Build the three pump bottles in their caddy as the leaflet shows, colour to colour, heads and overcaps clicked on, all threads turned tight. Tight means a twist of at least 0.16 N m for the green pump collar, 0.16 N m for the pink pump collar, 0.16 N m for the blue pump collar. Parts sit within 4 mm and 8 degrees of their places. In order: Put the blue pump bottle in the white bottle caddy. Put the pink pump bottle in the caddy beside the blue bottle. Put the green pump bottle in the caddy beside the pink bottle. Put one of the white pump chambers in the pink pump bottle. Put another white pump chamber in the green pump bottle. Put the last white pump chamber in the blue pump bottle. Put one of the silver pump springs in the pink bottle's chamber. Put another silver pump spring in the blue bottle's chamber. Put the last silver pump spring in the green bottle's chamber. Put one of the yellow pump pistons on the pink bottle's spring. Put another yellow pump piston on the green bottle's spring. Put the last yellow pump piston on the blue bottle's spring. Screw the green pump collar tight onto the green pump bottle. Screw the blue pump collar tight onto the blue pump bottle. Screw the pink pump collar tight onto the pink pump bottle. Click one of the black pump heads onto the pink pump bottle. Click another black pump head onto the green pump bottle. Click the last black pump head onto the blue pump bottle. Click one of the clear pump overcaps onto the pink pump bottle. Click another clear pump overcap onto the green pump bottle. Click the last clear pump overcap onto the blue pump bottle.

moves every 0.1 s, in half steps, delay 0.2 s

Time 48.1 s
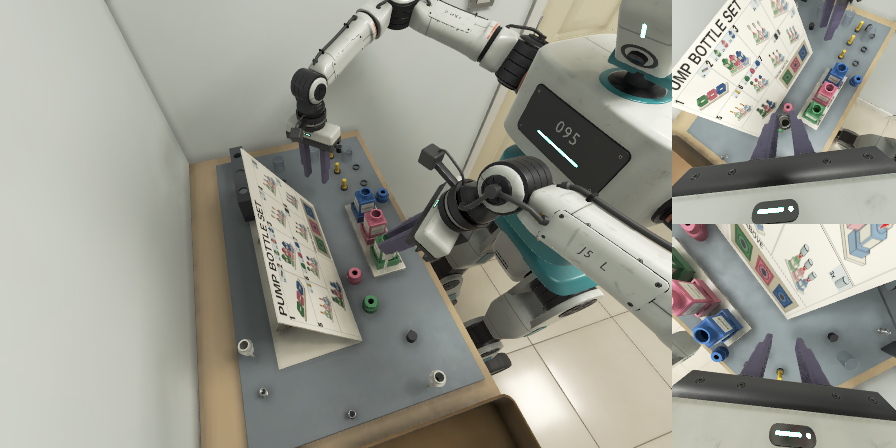C554 R484659408500600500411500546043e534571459 L524624340458587526553500585021e589561254

L495504621502494501500e438472603
L495506614500494500500
R500500500 L494512595500494500500
L494516571502496501500
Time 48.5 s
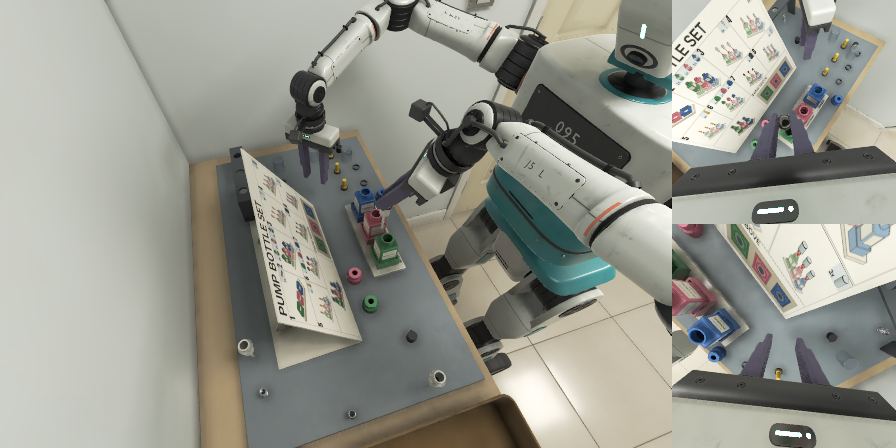C554 R484659407500600500411500546043e534571459 L523625363457587524549500587021e575555276

L497518545
L499516521502498501500
L500508507
hold
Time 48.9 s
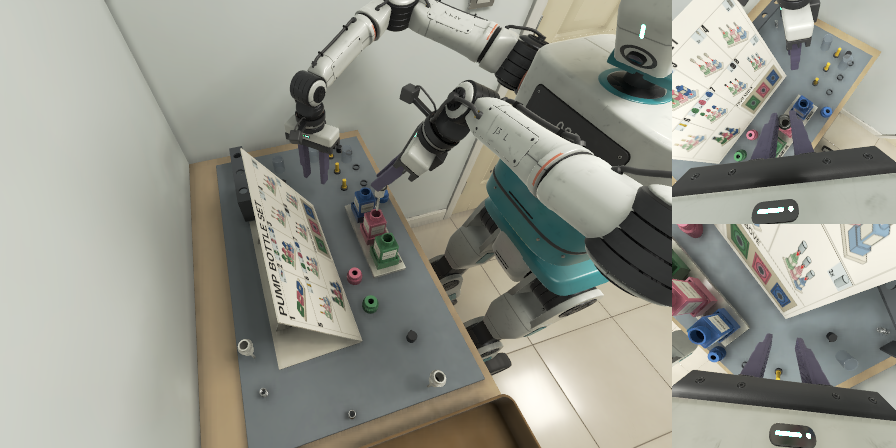C554 R484659407500600500411500546043e534571459 L522629374456587524547500588021e570557286

hold
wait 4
L499512497
L500526496
L499536497
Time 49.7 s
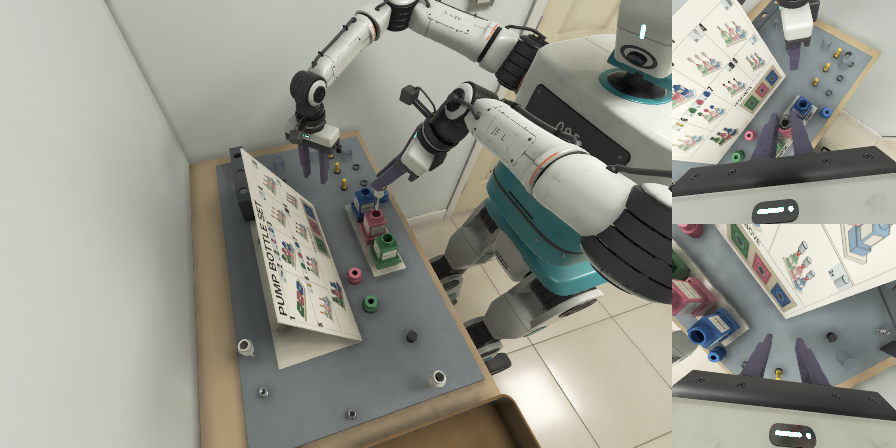C554 R484659407500600500411500546043e534571459 L522629374456587524547500588021e569557286

L498542499e493512503
L500544500
L502544501
L502546501
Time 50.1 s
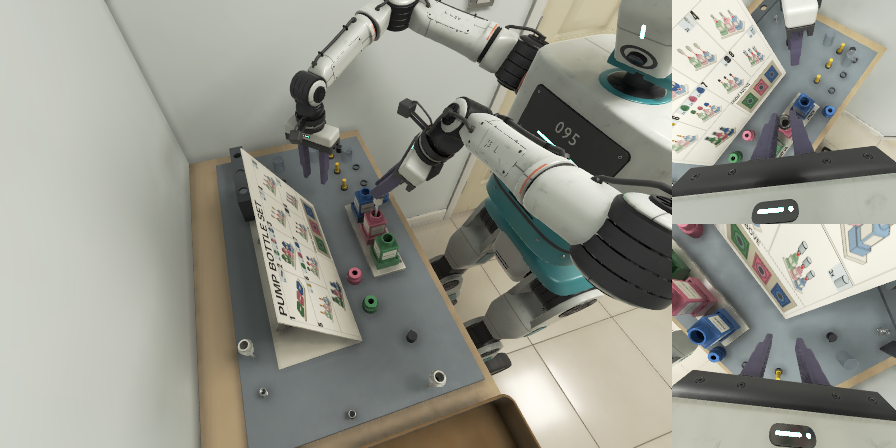C554 R484659407500600500411500546043e534571459 L522639373456587524547500588021e568560287

L500546500
L500546500
L500542500
L500530500
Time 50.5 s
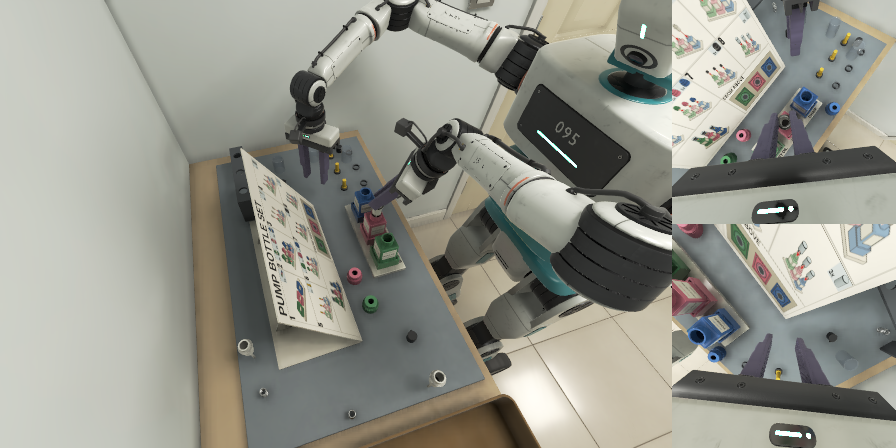C554 R484659407500600500411500546043e534571459 L522648374456587524547500588021e566566288

L500518500
hold
hold
hold
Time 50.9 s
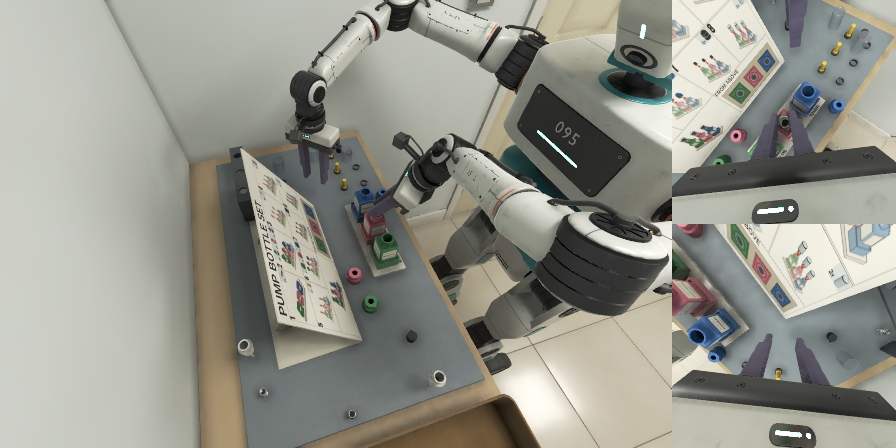C554 R484659407500600500411500546043e534571459 L522653374456586524547500588021e565569288

L501504498500500500514
hold
hold
hold
hold
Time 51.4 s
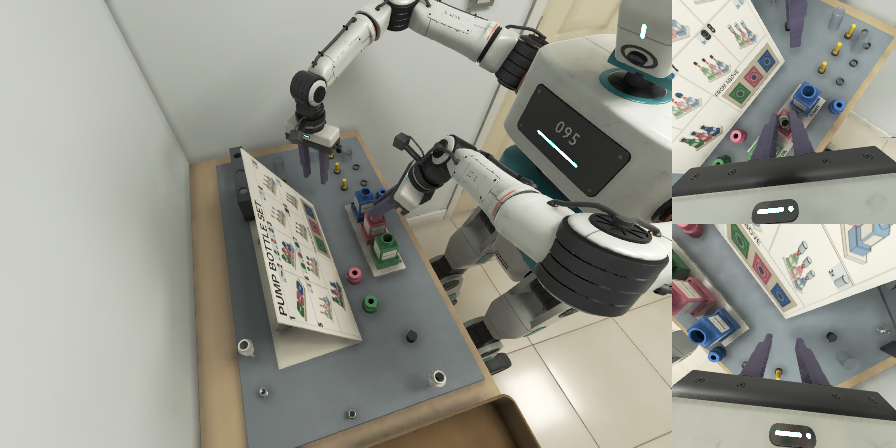C554 R484659407500600500411500546043e534571459 L522654373456586524547500588035e565569288

hold
L500486500500500500507e503486502
L500466500e507474500
L507456474498500496500e516470473
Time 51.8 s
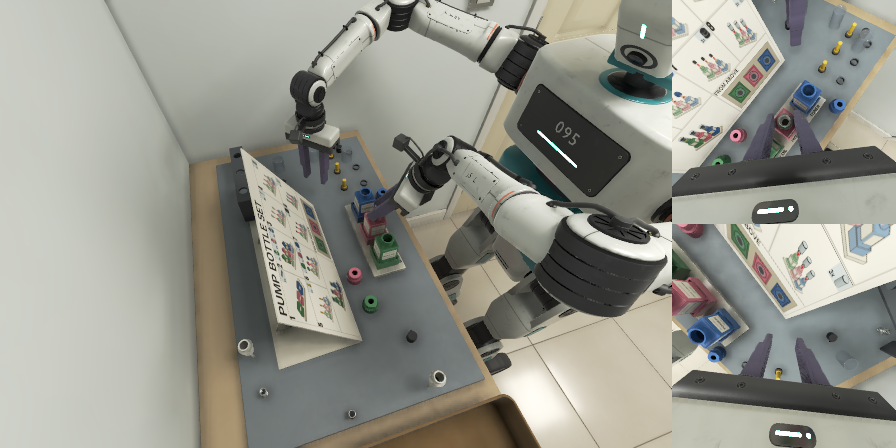C554 R484659407500600500411500546043e534571459 L522652373456586524547500588042e565568288

L518462427493500489500e530470439
L527476390491500483500e543476414
L532490377492500481500e550488406
L533500371491500480500e555498409
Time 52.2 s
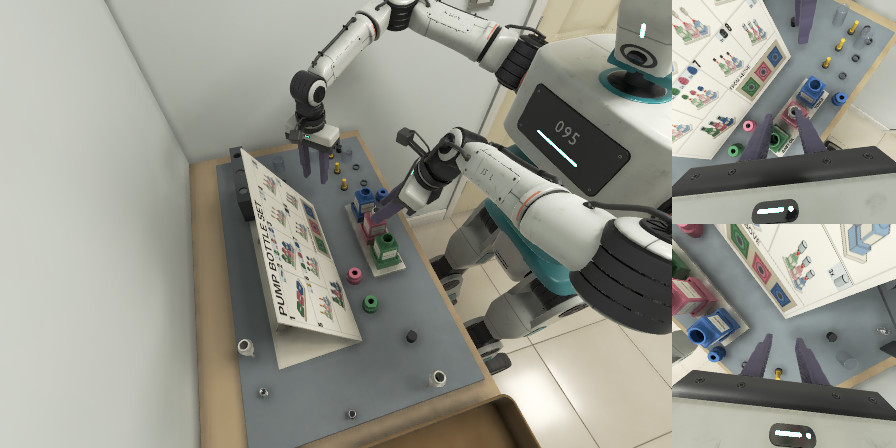C554 R484659407500600500411500546043e534571459 L526645356463591520547500588042e571562277

L532506370488500481500e558502416
L533508371488500481500e561504422
L534508369490500482500e564508429
L534510369490500482500
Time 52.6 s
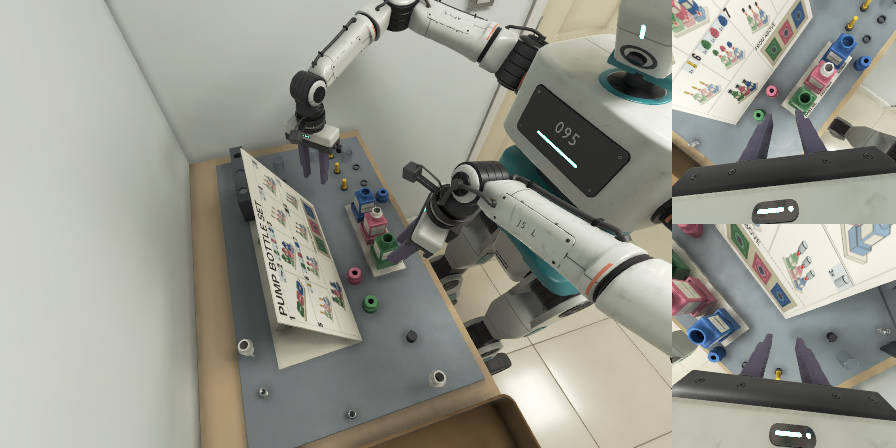C554 R484659407500600500411500546043e534571459 L534646328476596513547500588042e584562258

L534512369488500481500
L533512371488500481500
L531514371488500481500e556512461
L530518380490500482500e548510471
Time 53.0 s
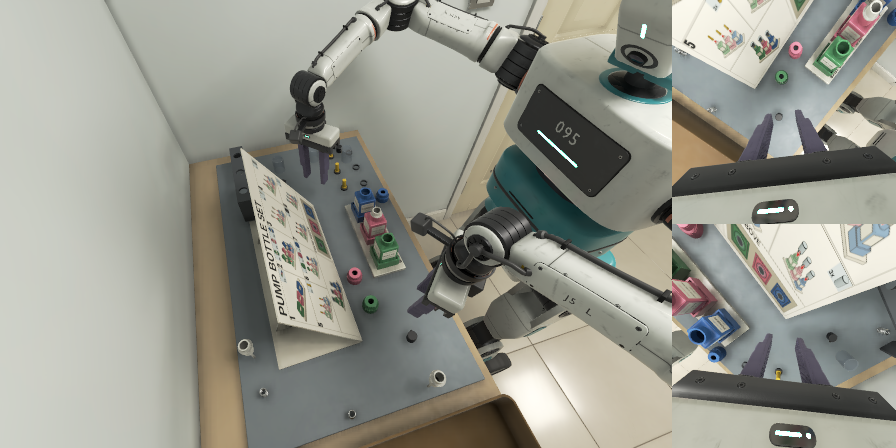C554 R484659407500600500411500546043e534571459 L540647304487599507548500588042e599566244

L526518399490500485500e537512478
L521520426493498489500e522512487
L511522455493498491500
L504516477
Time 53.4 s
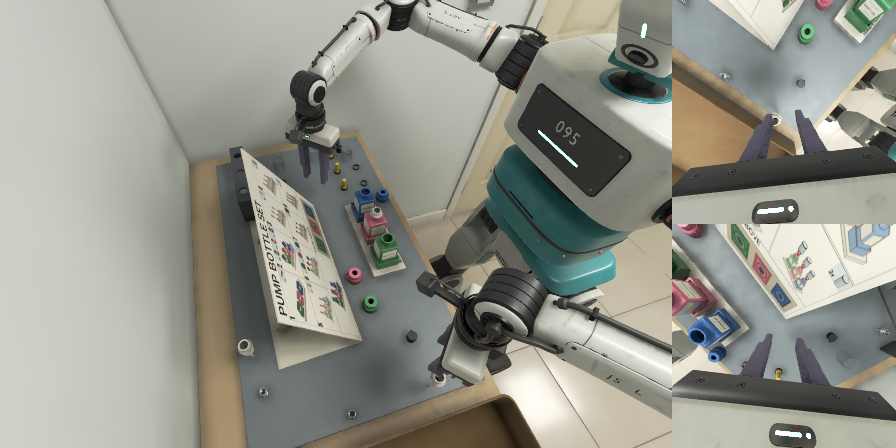C554 R484659407500600500411500546043e534571459 L546651282498600502547499588042e608569239

hold
hold
hold
hold
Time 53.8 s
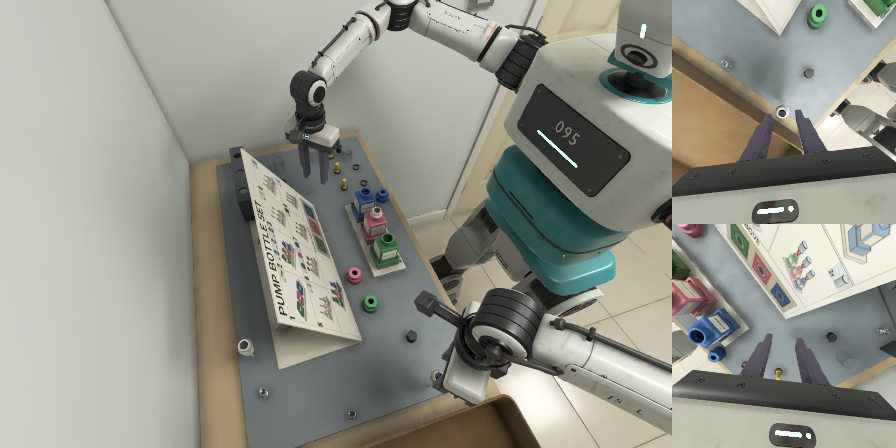C554 R484659407500600500411500546043e534571459 L547653279500600500547500588042e608569239

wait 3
L497506498
L495514497
L497524498
L498532499
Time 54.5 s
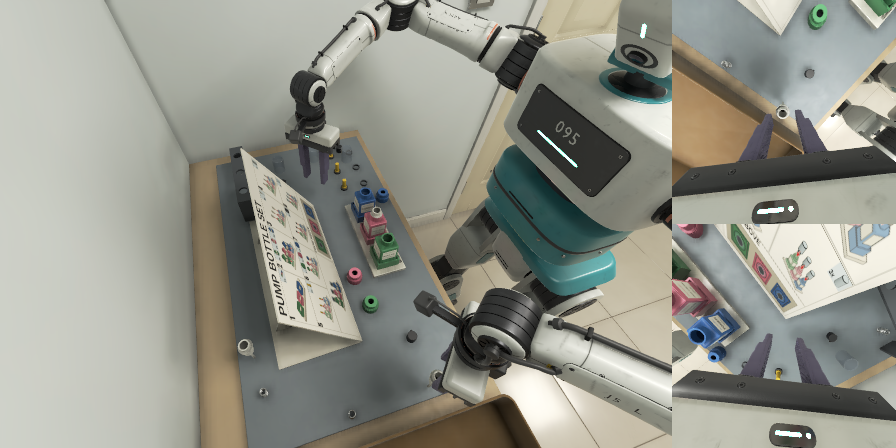C554 R484659407500600500411500546043e534571459 L546655279500600500547500588042e607570239

L500530500
L500520500500500500474
L500510500
hold
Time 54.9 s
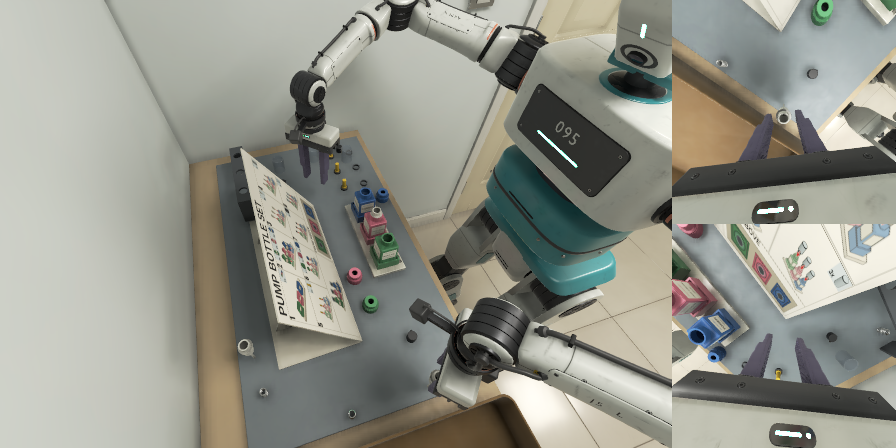C554 R484659407500600500411500546043e534571459 L546661279500600500547500588042e606572239

hold
L500500500
hold
L500496500
L500478500
L498456508
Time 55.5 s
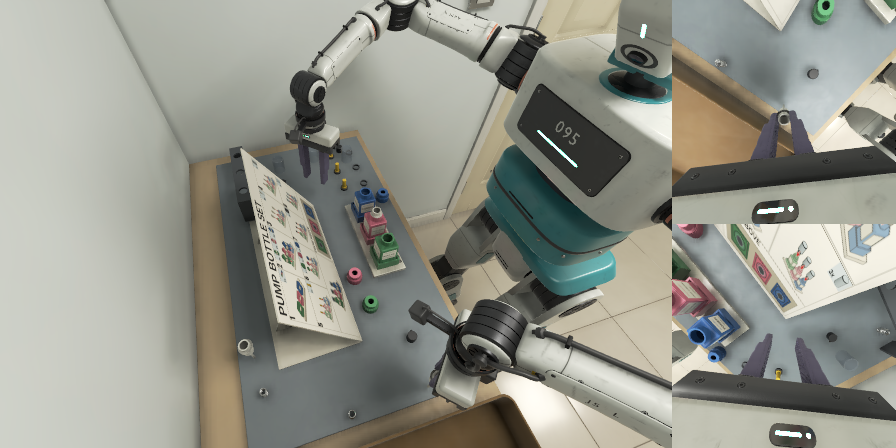C554 R484659407500600500411500546043e534571459 L546661279500600500547500588021e606573239

L489442545e480466518
L482438585e449458539
L476442609e434460551
L474450617e428464562
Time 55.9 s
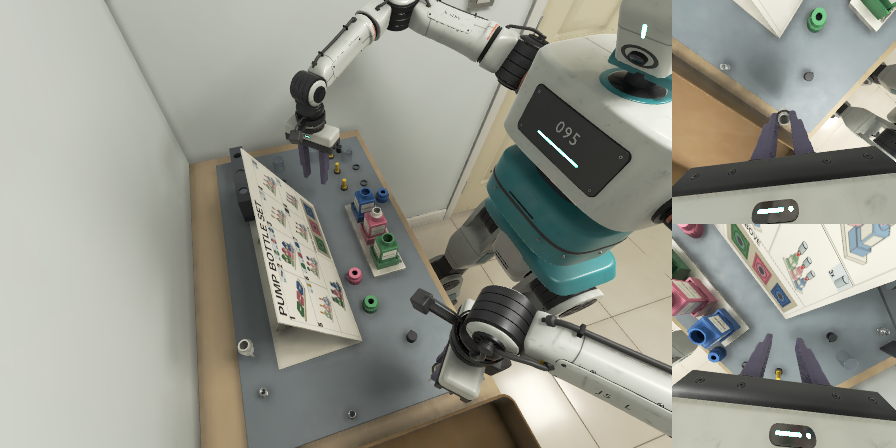C554 R484659407500600500411500546043e534571459 L544651285500600500547500588021e602566243

L474456620e427468571
L474460620e433470576
L474462620e437476581
L473462622e442478589
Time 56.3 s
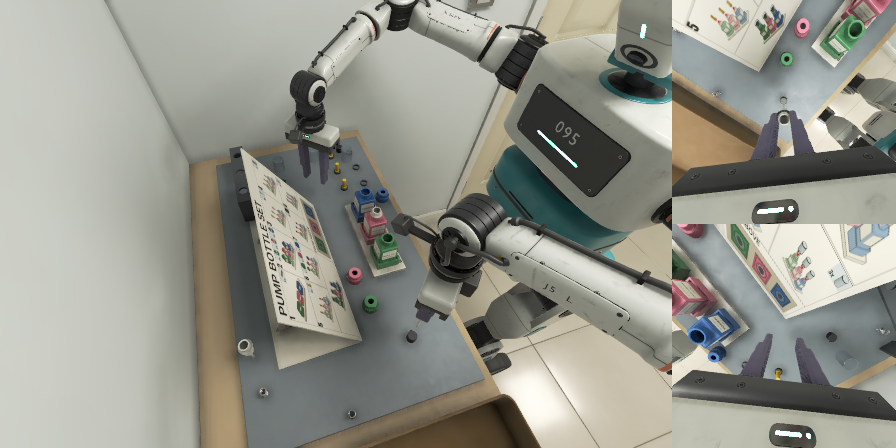C554 R484659407500600500411500546043e534571459 L539640311500600499547500588021e586559258

L473466622e448480595
L475470618e454486596
L477478605e464494588
L481488586e473500575
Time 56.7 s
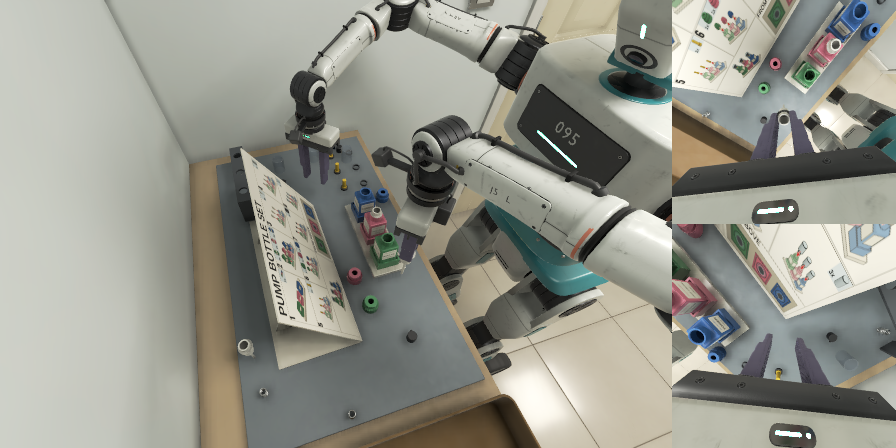C554 R484659407500600500411500546043e534571459 L532631341501600500547500588021e574554279

R500500500 L488498558e483504551
L493508531e491504527
L496508511e495504509
hold
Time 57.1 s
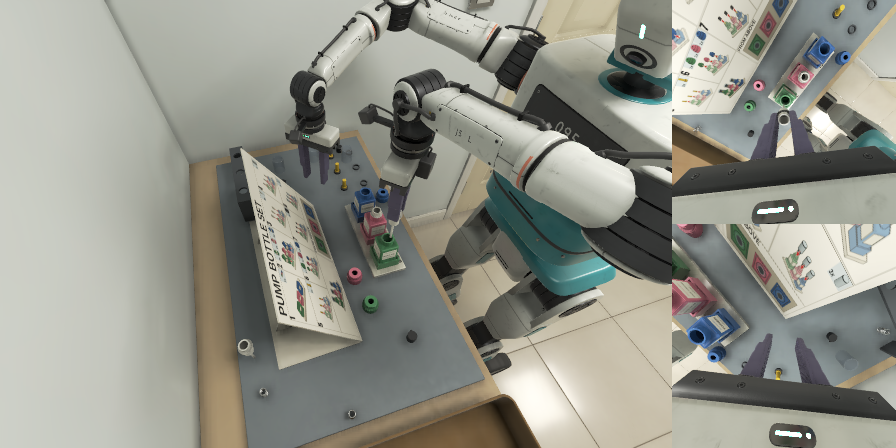C554 R484659407500600500411500546043e534571459 L529631355500600500547500588021e569555292

L500500500
hold
hold
hold
hold
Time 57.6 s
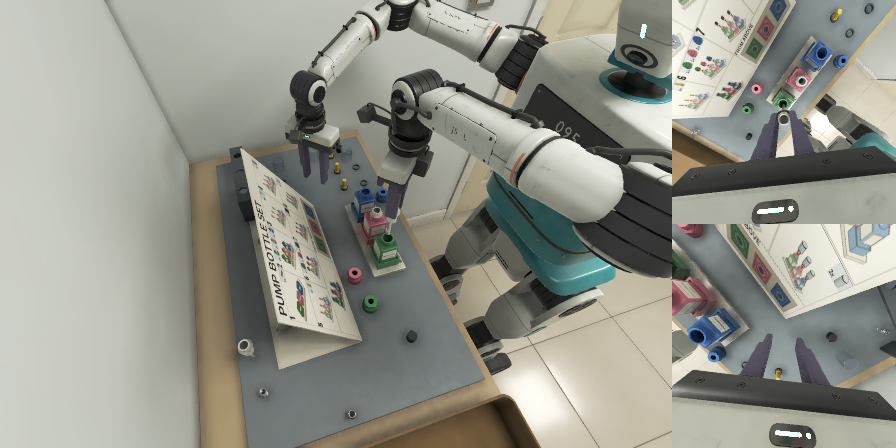C554 R484659407500600500411500546043e534571459 L529631355500600500547500588021e569555292

L501512498
L500524496
L499536497
L498542499
L500544500
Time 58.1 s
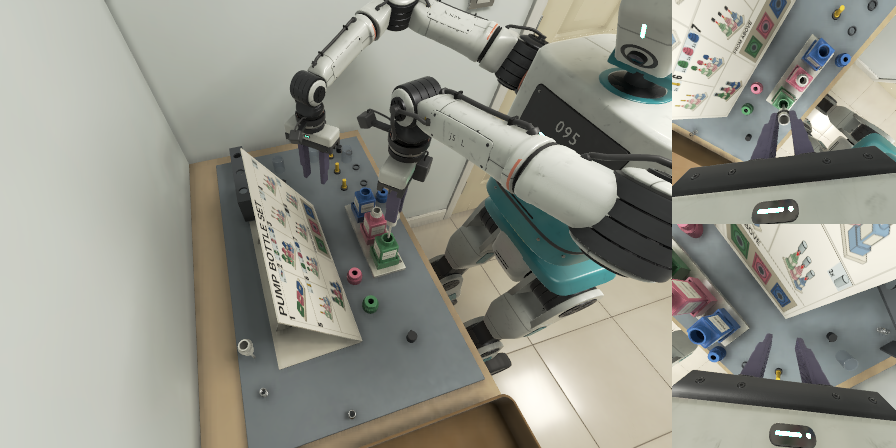C554 R484659407500600500411500546043e534571459 L529636354500600500547500588021e568557291

L500544500
L500544500e493516503
L500544500e493516503
L500544500e493518503
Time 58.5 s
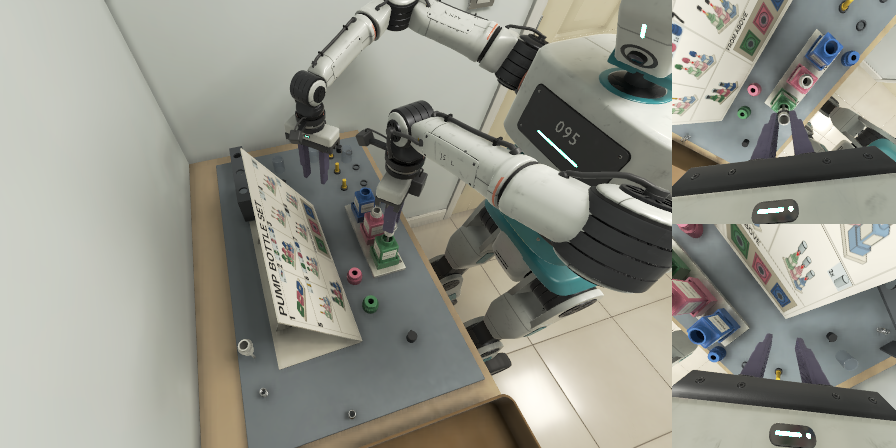C554 R484659407500600500411500546043e534571459 L529647354500600500547500588021e566562291

L500544500e493518503
L500532500
L500518500
hold
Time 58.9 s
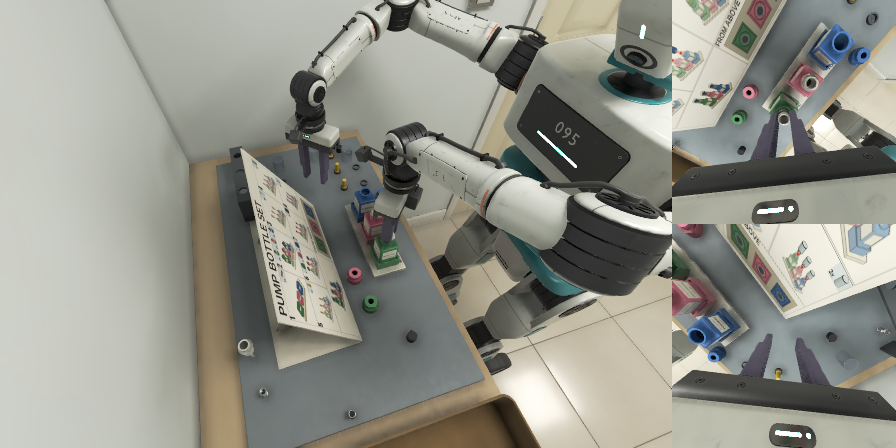C554 R484659407500600500411500546043e534571459 L529654354500600500547500588021e565565292

hold
hold
L500502500500500500514
hold
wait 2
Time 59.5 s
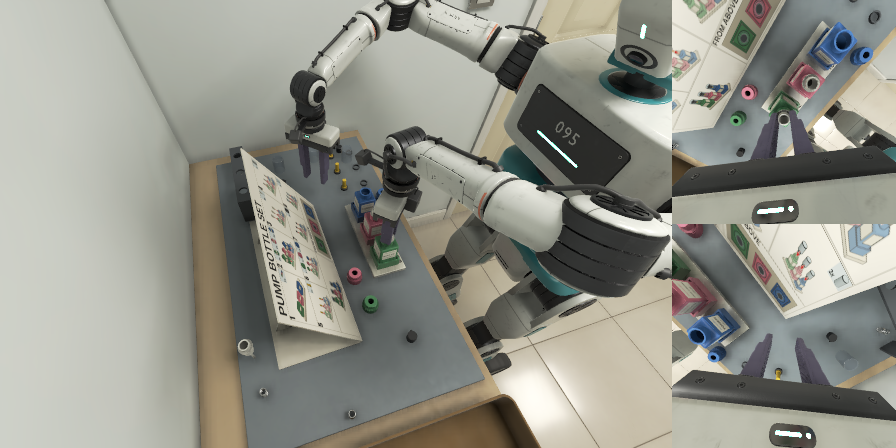C554 R484659407500600500411500546043e534571459 L529655354500600500547500588021e565566292

hold
hold
R502500492 L500488500500500500507
R505500480 L500468500
R512500461 L498456476
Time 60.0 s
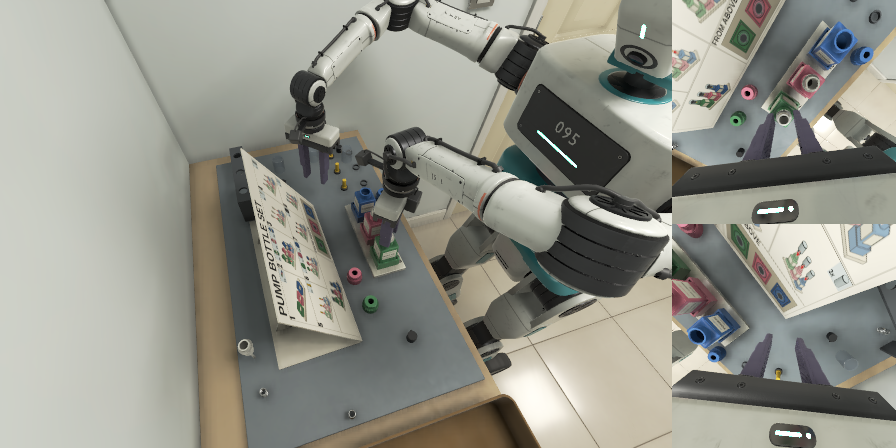C554 R484659407500600500412500547043e534571459 L529655354500600500547500588042e565565292

R519500441 L493454435501500503500
R519500434e486490461 L487460401503500507500e537476415
R517498440 L487474385504500505500e544484407
R513498454498500499500 L487484382502500504500
